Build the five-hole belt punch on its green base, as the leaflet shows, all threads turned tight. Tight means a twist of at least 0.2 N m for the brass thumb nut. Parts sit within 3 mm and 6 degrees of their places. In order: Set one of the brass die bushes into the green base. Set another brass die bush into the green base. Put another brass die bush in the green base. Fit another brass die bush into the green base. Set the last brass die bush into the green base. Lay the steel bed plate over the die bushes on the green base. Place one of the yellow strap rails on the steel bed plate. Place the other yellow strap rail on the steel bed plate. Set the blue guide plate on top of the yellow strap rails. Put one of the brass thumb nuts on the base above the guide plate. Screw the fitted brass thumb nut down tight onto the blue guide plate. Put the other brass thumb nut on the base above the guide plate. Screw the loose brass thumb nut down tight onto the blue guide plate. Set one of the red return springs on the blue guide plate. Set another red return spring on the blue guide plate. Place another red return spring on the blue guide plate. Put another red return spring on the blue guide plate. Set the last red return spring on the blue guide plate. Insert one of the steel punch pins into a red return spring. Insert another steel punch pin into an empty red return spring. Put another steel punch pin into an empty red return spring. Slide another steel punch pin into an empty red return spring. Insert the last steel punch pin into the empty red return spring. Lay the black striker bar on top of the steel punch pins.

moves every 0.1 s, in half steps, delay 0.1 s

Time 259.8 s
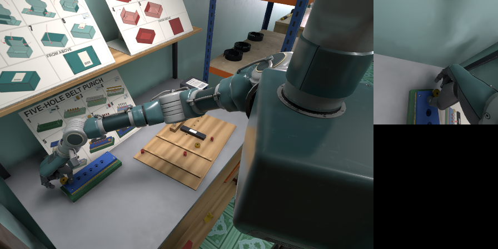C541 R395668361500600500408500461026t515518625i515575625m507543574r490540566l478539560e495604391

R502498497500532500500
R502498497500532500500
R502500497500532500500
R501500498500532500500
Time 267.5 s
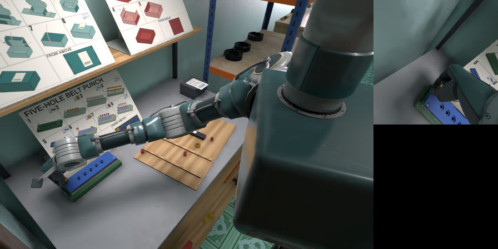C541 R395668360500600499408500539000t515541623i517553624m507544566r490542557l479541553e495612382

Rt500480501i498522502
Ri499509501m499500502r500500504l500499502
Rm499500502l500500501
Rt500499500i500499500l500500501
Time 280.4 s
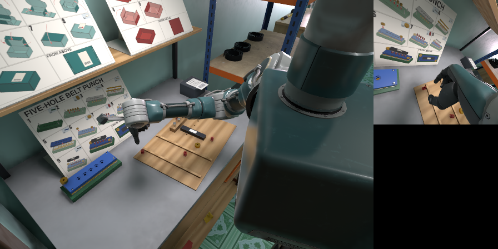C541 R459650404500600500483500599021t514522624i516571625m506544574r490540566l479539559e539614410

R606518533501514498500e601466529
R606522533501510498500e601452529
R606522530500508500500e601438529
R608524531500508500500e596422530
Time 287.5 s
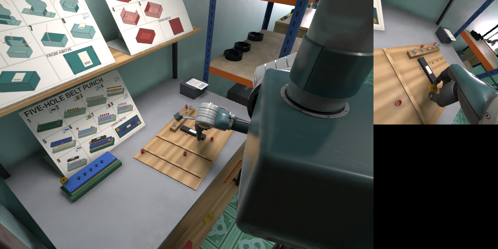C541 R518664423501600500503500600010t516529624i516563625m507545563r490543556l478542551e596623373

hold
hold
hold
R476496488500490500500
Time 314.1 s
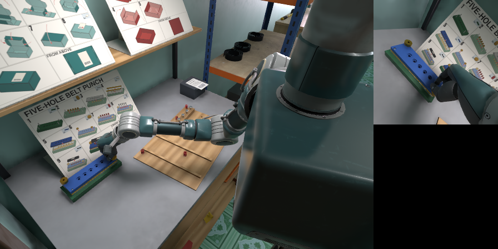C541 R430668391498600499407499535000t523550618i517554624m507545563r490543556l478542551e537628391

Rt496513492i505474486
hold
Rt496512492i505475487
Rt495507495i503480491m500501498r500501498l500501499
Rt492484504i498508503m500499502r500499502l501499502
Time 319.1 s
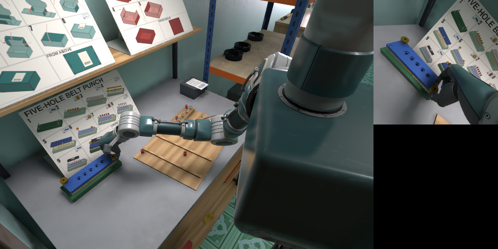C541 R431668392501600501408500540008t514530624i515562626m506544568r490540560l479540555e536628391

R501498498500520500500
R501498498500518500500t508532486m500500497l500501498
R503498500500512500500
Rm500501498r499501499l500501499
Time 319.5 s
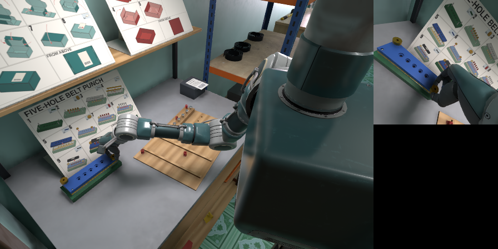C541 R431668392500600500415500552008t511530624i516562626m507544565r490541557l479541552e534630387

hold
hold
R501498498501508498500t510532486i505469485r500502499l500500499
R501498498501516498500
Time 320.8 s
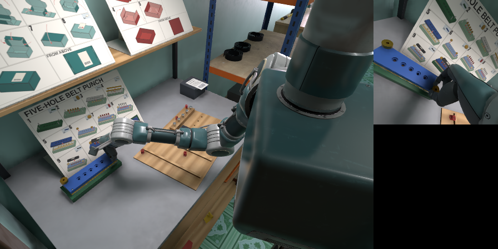C541 R431668392500600500424500565005t518533623i515561625m507545563r490543556l478542551e532632382

hold
Rt501518494i504481493
Rt500503499i500497499
Rt500499500i499501500
Rt500499500i499501500
Rt499499500i499501500
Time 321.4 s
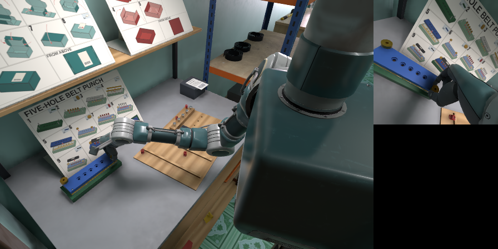C541 R431668392500600500424500565008t519531624i516563626m507545563r490543556l478542551e532632382

Rt499498500i499501500
Rt498493500i499507499m500499503r500498502l500499502
Rt497490500i500509499m500499504r500499504l500499503
Rt497493500m500498506r500498507l501498506
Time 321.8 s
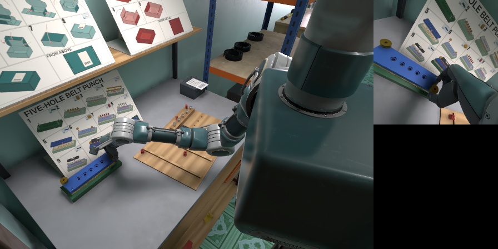C541 R431668392500600500424500565015t518526624i515568625m507544564r490542557l478541552e532632383

Ri500502500m500499507l501500504
Rt499500501m500500506r500500504l501500502
Rm500501505r500500502l500500502
Rr500500502
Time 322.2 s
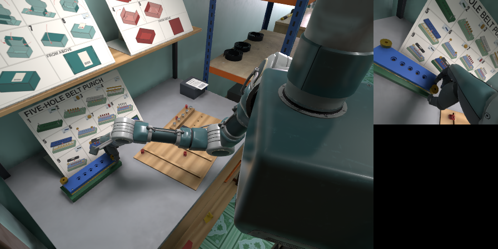C541 R431668392500600500424500565022t515521624i515573625m507543572r490541563l479540556e532632382

Rl500500502
Rr500500502
Rt500506500i500497501r500499501l501499502
R503500500l501499501
R503500502501502498500t500506499i500495500
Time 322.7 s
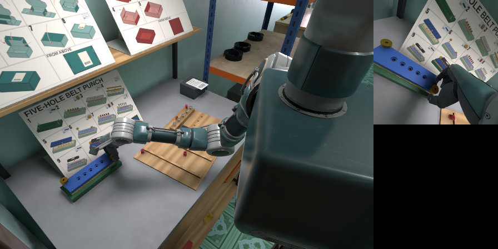C541 R431668392500600500424500565018t515524625i515572626m507543574r490540566l479539559e532632382

Rt499506500i500493500
Ri500493500
R501498498t499499500i500494500
Rt500504499i500495499
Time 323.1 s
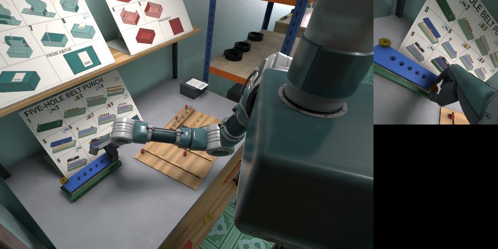C541 R431668393501600501424500565012t515528625i515565626m507543574r490540566l479539559e532631382

Rt502518494i503483494m500500498r500500498l500500498
Rt503530489i505473489m500500497r500500497
Rt503534486i506469486m500500497r500500497l501500497
Rm500500497r500500497
R503498500500504500500m500500497r500500497l501501497
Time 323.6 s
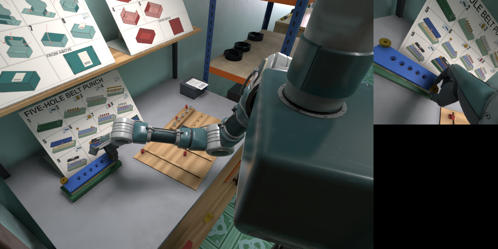C541 R431668393501600501424500565008t515530624i516563625m507544571r490540563l479539557e532632382

R503498500500512500500m500500497r500500497
R502498501500520500500i506469486m500500497r500500497l500500498
R503498502500524500500m500500497r500501497l500500498
R503498502500522500500
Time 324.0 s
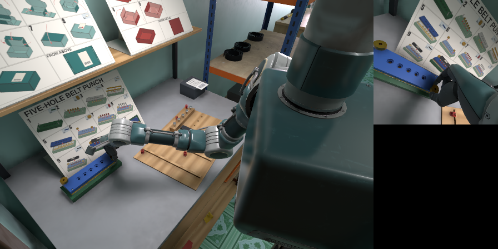C541 R431668392500600500431500572008t514530624i515563625m507544567r490540559l479540554e531632380

Rt507532486m500500497l500501498
Ri506470486r499501498
hold
R506498502503502500500m500501498r500501499l500501499
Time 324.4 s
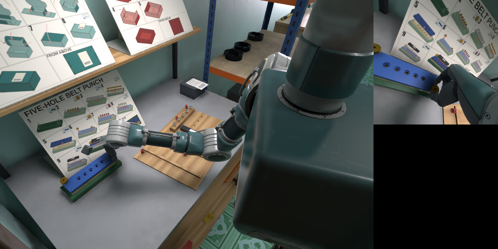C541 R431668392500600500436500577008t513531624i515562625m507544564r490541557l479540552e529633378

hold
hold
R501498498500500500500r499502499
hold
R503498500
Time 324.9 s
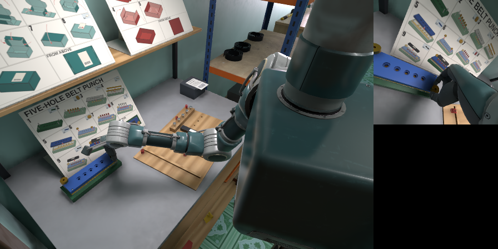C541 R431668392500600500436500577008t514531624i515562625m507545562r490542556l478541551e529633378

hold
R501498498500500500500
hold
hold
hold
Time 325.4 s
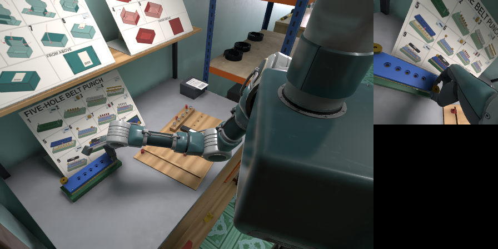C541 R430668392500600500435500576007t514532624i515562625m507545562r489543556l478541551e529633378

R501498498500500500500
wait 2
Rt508531487
Rt507528489i505474488
Rt503513496i502488496
Rt499500500i500501500
Rt499499500
Rt499499500i500501500
Rt499499500i499501500
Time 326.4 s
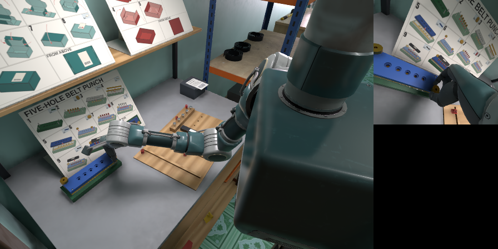C541 R430668392500600500435500576009t515530624i516563625m507545562r489543556l478541551e529633378

Rt499497500i499503500
Rt500492500i500509500m500499505r500498504l500500503
Ri500510500m500497505l500499503
Rt501496500i500505500m499499509r500498507l501498506
Ri499500500r500500504l501499504
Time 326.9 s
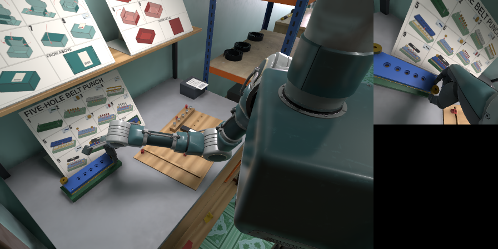C541 R431668392500600500435500576020t514522624i515572625m507543566r490542559l478541553e529633378

R503498500501498498500i500498500m500501505r500500504l500500503
R506498502501490498500l500500502
R505498503501480498500m500501502r500500502
R504498501500474500500
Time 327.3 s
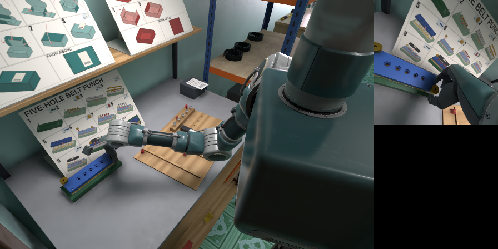C541 R431668392501600500433500574021t515522624i515572625m507543573r490541564l478540558e530632379

R503498500500470500500r500499501l501500501
R502498497500470500500r500499501
R502498497500474500500
R503500500500480500500
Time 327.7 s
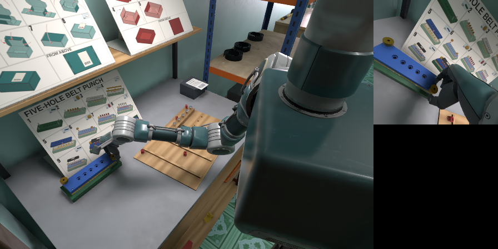C541 R431668393501600501419501559022t515522624i515572625m506544574r490540565l479540559e533631384

R501500498500488500500
R501498498
hold
hold
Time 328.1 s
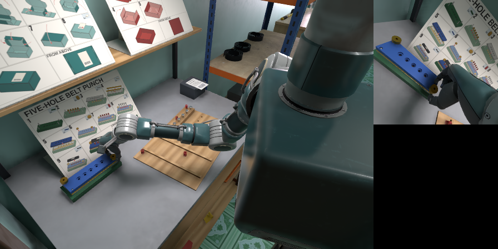C541 R431668393501600501414501551022t515522624i515572625m506544574r490540566l479540559e534630387

hold
hold
hold
R503500500
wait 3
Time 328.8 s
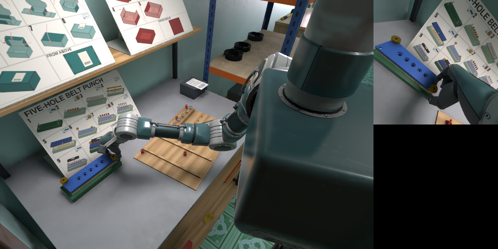C541 R432668393501600501414501551022t515522624i515572625m506544574r490540566l479540559e535630387

R501498496t500504500i500496500
Rt500505500i500495500
Rt500505500i500495500
R500498497t500504500i500494500
Rt500504500i500494500
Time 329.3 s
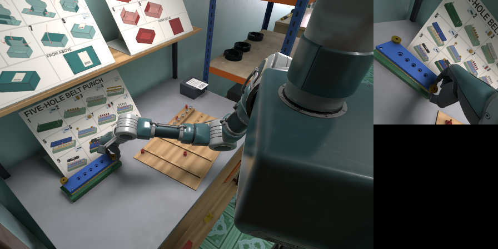C541 R432668393501600501414501551014t515527624i515567626m506544574r490540566l479540559e534630387

Rt500499500i500494500
Rt501506498i501494498
Rt502519495i503483494m500500498r500500498l500500498
Rt503530489i505473488m500500497r500500497
Rt503532487i505470486m500500497l501500497
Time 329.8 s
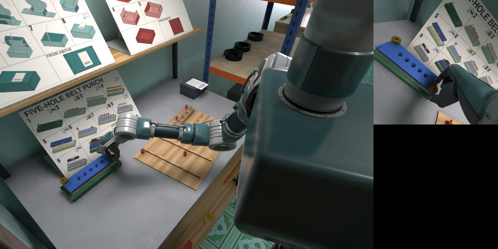C541 R431668393501600501414501551010t515528624i516563625m506544573r490540565l479540558e534630387

Rt504532487m500500497r500500497
R501498498500508500500i506470486m500500497r500500497l501501498
R501498498499516502500m500500497l500500498
R501498498502518501500t506531487m500500497r500500497l500500498
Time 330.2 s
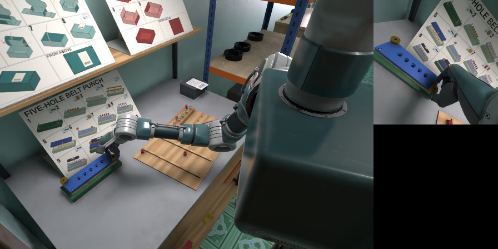C541 R431668393501600500416501554009t513529624i515563625m506544569r490540561l479540555e534630386

R503498500502518501500
R503498500500512500500m500500497r500501497l500501498
hold
Rt508532487m500500497l500501498
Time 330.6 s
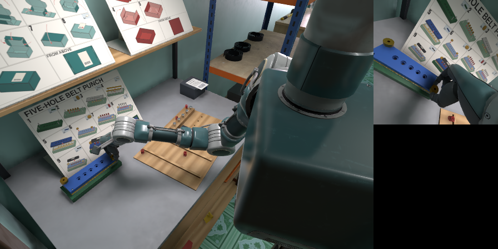C541 R431668392500600500421500562009t513529624i515563625m507544566r490540558l478541553e533632383

hold
R503498500501502498500m500501498r500501499l500501499
R504498501501510498500
R504498501500518500500t502529487r500501499
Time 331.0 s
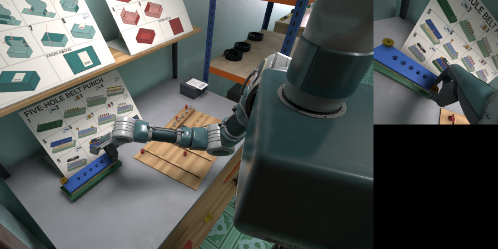C541 R431668392501600500422501563008t517531624i515562625m507545563r490541557l478542551e533632383

R504498501502514501500
hold
R505498503501502498500
hold
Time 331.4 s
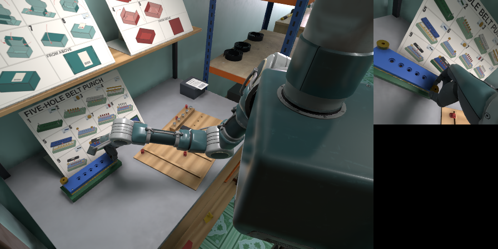C541 R431668392500600500427500568008t516531624i515563625m507545563r490542556l478542551e532632381

hold
R504498501501508498500
R504498501501516498500
hold
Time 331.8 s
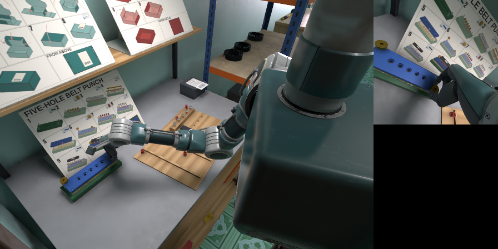C541 R431668392501600500429500571008t516531624i515562625m507545563r490542556l478542551e531632380

hold
R505496503502502501500
hold
hold
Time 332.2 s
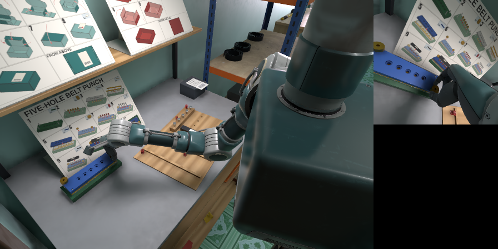C541 R431668392500600500432500573008t515531624i515562625m507545563r490542556l478542551e530633379

R503498502501508498500
R503498502501516498500
hold
hold
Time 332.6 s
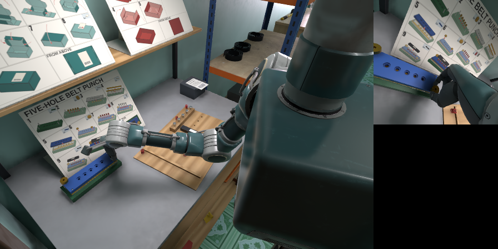C541 R431668392500600500436500577008t514531623i515562625m507545563r490542556l478542551e529633377

hold
R505496503500512500500
R503498502500520500500
R503498502501516498500
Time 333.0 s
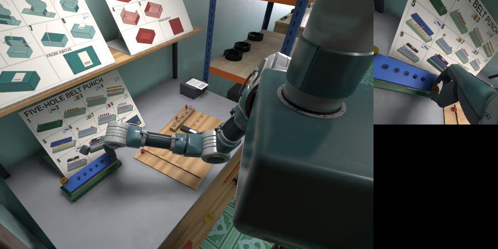C541 R430668392500600500439500579008t513531623i515562625m507545563r490542556l478542551e528633376

Rt508530488r500501500
hold
hold
R506498502500512500500
R505498503500520500500
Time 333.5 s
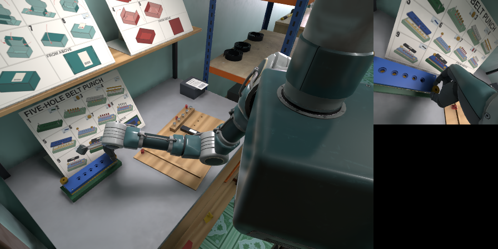C541 R430668392500600500444500583008t512530624i515561625m507545563r490543556l478542551e527633374

R504498501501516498500
hold
Rt509531487
hold
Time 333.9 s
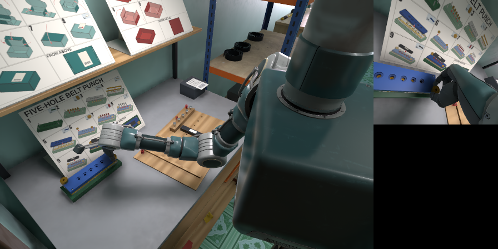C541 R430668392500600500452500588008t512530624i516561625m507545563r490543556l478542551e525633372

Re498496510
R504496501500510500500e491492516
R503496502500520500500e484490516
R503496502503516500500
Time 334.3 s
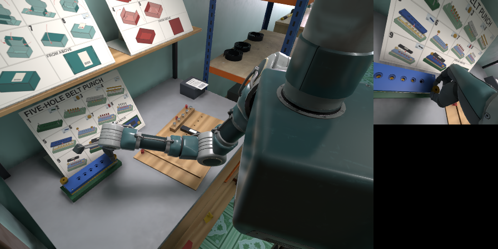C541 R430668392500600500454500589008t513530624i516561625m507545563r490543556l478542551e524633374

hold
R504496501t509531487i505473487
hold
R504496501500504500500
